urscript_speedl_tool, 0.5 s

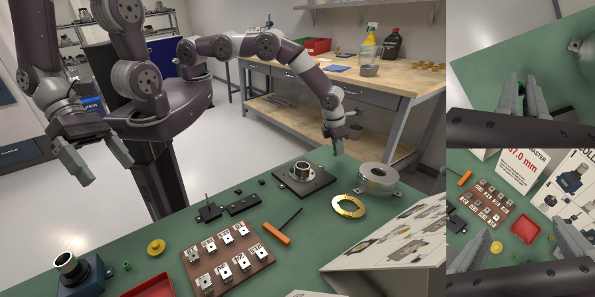R -260 246 347, 52 73 -44, -26 -36 -90, 94. L 389 516 706, 26 97 -1, -6 0 -100, 14. Base. Camera 1420, -6 54 84, 99 12 0

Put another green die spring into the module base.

speedl(in_tool([-0.001, 0.001, 0.000, 0.00, 0.00, 0.00]), a=5) # right
rq_move(0) # right
speedl(in_tool([-0.132, 0.139, -0.103, -0.08, 0.00, 0.35]), a=5) # left
rq_move(234) # left
set_base([0.000, 0.000, 0.000])
